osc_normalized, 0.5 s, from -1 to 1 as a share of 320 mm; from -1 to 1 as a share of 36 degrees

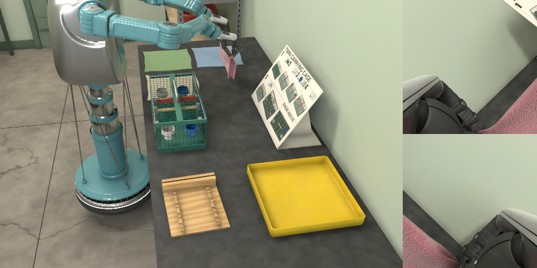R 652 -103 1003, 24 1 -97, 97 3 24, 2, tips 16 34 125, 22 51 126, 8 51 125. L 654 88 1002, 24 -1 -97, -97 5 -24, 0, tips 15 -32 125, 21 -48 125, 3 -45 125. Base. Camera 209 -1813 1855, 13 79 -60, 99 -17 -1

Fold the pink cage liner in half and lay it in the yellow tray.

[0.000, 0.000, 0.000, 0.000, 0.000, 0.000, 1.00, 0.000, 0.000, 0.000, 0.000, 0.000, 0.000, 0.000, 0.000, 0.000, 0.000, 0.000, 0.000, 0.000, 0.000, 0.000, 1.00, 0.000, 0.000, 0.000, 0.000, 0.000, 0.000, 0.000, 0.000, 0.000, 0.000, -0.032, 0.000]
